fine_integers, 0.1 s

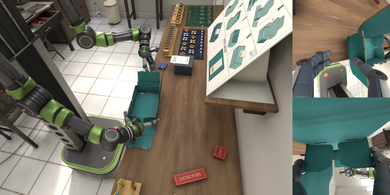R 506 -77 844, -4 88 -47, -100 -4 1, 126, tips 0 -95 132, 12 76 146, -12 82 143. L 496 218 889, 31 -49 -81, -15 -87 47, 48, tips 0 34 146, 12 -32 147, -12 -32 146. Base. Camera 719 -549 1581, -22 62 -76, 97 23 -9
50580,-7705,84365,-15965,15404,9601,12610,0,-9516,13199,1152,7610,14558,-1152,8248,14274,49551,21848,88930,25881,-845,4715,4839,0,3381,14577,1151,-3178,14685,-1152,-3159,14623,0,0,0

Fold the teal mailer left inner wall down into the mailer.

50578,-7717,84375,-15965,15402,9597,12610,0,-9414,13200,1151,7563,14562,-1151,8191,14281,49538,21773,88959,25876,-853,4711,4828,0,3407,14574,1151,-3266,14721,-1152,-3158,14616,2,-1,-1
